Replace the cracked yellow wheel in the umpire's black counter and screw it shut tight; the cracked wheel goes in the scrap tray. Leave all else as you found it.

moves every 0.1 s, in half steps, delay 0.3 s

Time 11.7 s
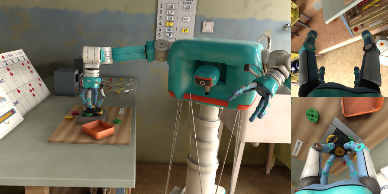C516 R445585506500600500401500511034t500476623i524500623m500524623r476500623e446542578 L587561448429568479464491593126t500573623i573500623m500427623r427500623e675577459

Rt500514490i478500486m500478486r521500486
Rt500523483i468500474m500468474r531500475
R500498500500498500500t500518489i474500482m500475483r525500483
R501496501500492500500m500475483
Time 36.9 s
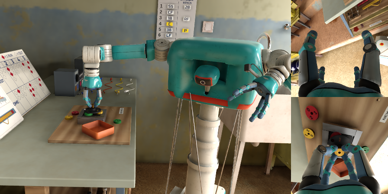C516 R445584506500600501594500466017t500485623i515500623m500515623r484500623e446538578 L587561448429568479464491593126t500573623i573500623m500427623r427500623e675577459

R501498501499392501500
R501498501499392501500e499490501
R501498501500392500500
R501498501500396500500
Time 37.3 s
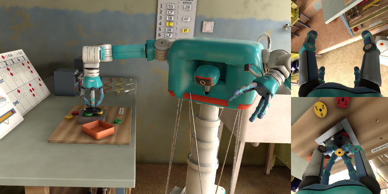C516 R445584506500600500590500543017t500485623i515500623m500515623r484500623e446538578 L587561448429568479464491593126t500573623i573500623m500427623r427500623e675577459

R500498500499414499500
R499498501499436499500
R500496503500464500500
R501494501
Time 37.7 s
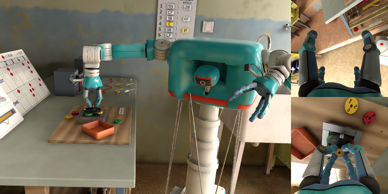C516 R445584506500600500535500594017t500485623i515500623m500515623r484500623e446537578 L587561448429568479464491593126t500573623i573500623m500427623r427500623e675577459

R501492501
R501490501
hold
hold
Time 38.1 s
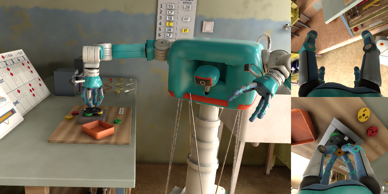C516 R445584506500600501513499599017t500485623i515500623m500515623r484500623e445536578 L587561448429568479464491593126t500573623i573500623m500427623r427500623e675577459

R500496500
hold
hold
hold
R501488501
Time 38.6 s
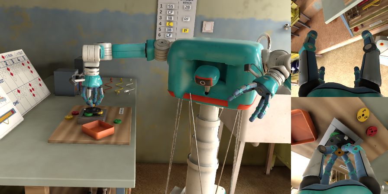C516 R445583506500600501513499599017t500485623i515500623m500515623r484500623e445536578 L587561448429568479464491593126t500573623i573500623m500427623r427500623e675577459

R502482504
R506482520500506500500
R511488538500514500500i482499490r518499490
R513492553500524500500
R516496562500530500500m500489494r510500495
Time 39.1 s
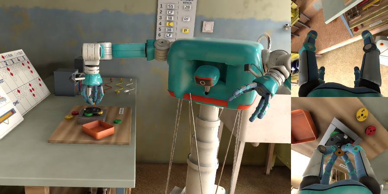C516 R446581508500600501515499599017t500485623i515500623m500515623r484500623e445535580 L587561448429568479464491593126t500573623i573500623m500427623r427500623e675577459

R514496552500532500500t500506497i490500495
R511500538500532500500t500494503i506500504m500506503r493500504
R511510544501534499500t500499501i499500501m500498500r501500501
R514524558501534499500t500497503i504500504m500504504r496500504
